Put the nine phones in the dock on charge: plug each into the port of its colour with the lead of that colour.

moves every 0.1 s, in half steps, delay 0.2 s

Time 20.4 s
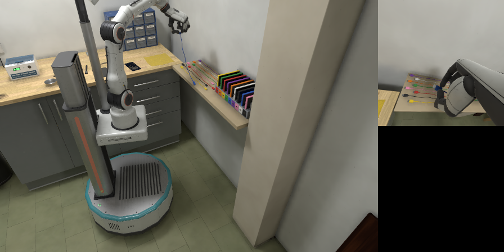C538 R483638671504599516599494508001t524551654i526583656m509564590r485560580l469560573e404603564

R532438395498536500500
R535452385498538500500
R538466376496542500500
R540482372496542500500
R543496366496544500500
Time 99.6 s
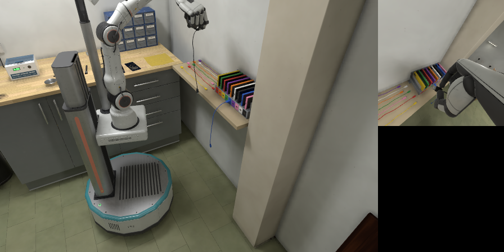C538 R511614601513599510581495441001t524550655i526581657m509563589r486561579l469559573e401603555

R544556378496528500500
R547568386496526500500
R549580392498522498500
R552592395498520498500
R554600399498520498500
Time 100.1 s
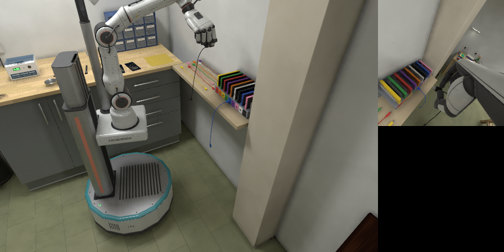C538 R523627568515599507564496423001t524550655i526581657m509563589r486561579l469559573e398603554

R558610403498518498500
R557612409498516498500
R554608419498514498500
R554608425498514498500
R551604438498512496500
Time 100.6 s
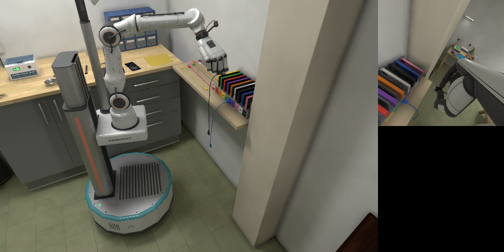C538 R538654543515599506551497414001t524550655i526581657m509563589r486561579l469559573e405603555

R550602450498510496500
R545594462498510498500
R542588469500508498500
R536578479
R531566487498504498500
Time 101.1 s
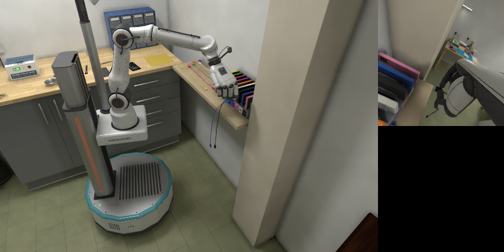C538 R552681528516599504542497409001t524550655i526581657m509563589r486562579l469559573e422605554

R524554498
R520546504
R514534505
R510526505500500498500
R506514503
